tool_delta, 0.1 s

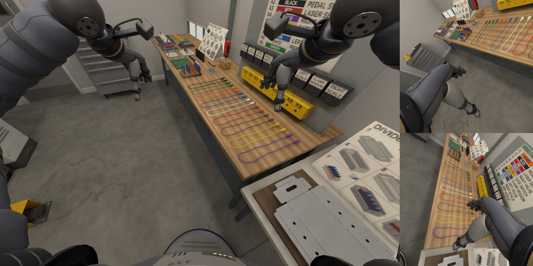R 202 208 337, 0 100 0, 4 0 100, 96, tips 15 -12 123, 21 106 124, 4 106 125, -13 107 122, -28 104 102. L -187 223 410, 0 100 0, -3 0 -100, 96, tips 15 12 123, 21 -106 124, 4 -106 125, -13 -107 122, -28 -104 102. Base. Camera 1393, 0 74 67, 100 0 0

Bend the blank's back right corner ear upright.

R500499499500500500500 L501501499500500500500 B500500456
